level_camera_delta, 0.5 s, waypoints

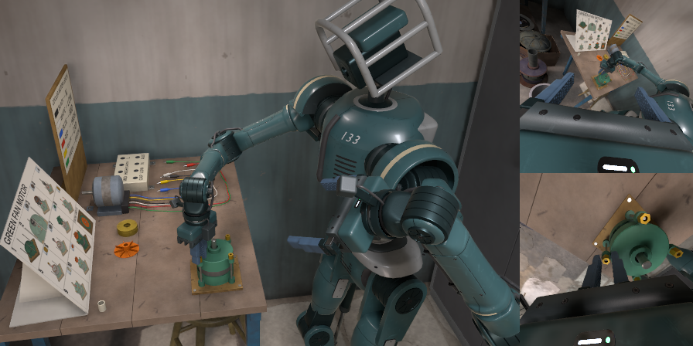R -157 865 1027, -1 100 0, 49 0 87, 19. L 88 468 665, -64 43 63, 49 -40 77, 110. Base. Camera 973, 0 51 86, 100 0 0

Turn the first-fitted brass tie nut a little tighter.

R501487499500500500500 L500500500 B500500500
